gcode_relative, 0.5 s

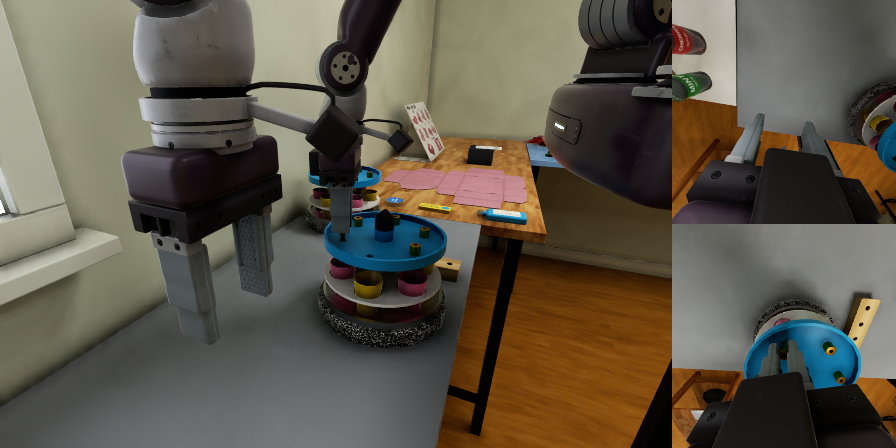R 416 47 164, 0 -1 -100, 26 -97 1, 14. L 383 340 212, 0 0 -100, -1 -100 0, 55. Base. Camera 209 515 370, 39 -84 -38, -91 -42 -1

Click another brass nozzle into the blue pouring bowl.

T1 G91 G1 X-0.7 Y0.1 Z-23.2 A0.0 B0.0 C0.0 S0.0
T2 G91 G1 X-0.5 Y0.0 Z0.2
